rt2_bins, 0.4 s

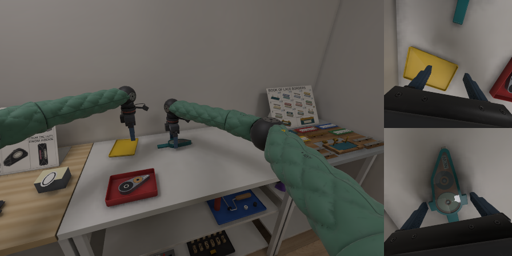R 1017 -81 25, 0 1 -100, -99 -11 0, 102. L 989 132 102, 0 0 -100, -99 -14 0, 76. Camera 157 -18 498, 89 -18 -41, -20 -98 0

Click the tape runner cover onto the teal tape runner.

0 128 128 145 128 128 128 19 128 128 128 128 128 128 78
